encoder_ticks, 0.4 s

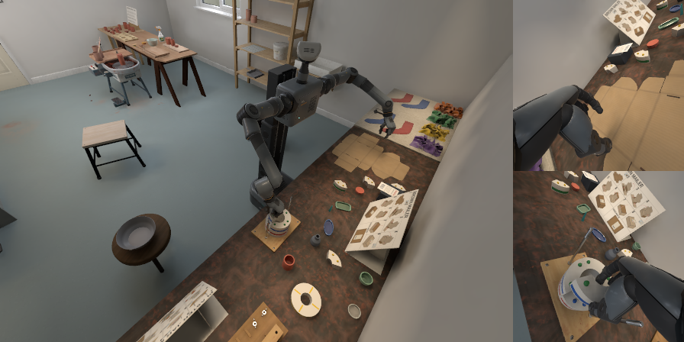R joints 59 106 -91 87 136 -44 -63, 422 -600 903, -17 -14 -98, 80 56 -22, 14, tips 16 27 123, 25 69 125, 6 45 63, -14 43 57. L joints 12 94 -32 86 127 -39 -48, 517 540 907, 3 -4 -100, -90 44 -5, 31, tips 16 -14 123, 26 -78 125, 6 -44 75, -13 -40 66. Torso joints 682. Base. Camera 788 -1113 1859, -48 50 -72, 69 72 4
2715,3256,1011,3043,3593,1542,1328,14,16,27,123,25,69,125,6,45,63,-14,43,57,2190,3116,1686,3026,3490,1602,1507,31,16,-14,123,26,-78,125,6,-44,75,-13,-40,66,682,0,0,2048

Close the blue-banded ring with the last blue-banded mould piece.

2710,3254,1012,3028,3614,1534,1295,0,23,50,115,23,40,113,6,45,63,-13,43,57,2190,3117,1686,3029,3489,1604,1510,31,16,-13,123,26,-79,125,6,-44,74,-13,-40,66,682,0,0,2048
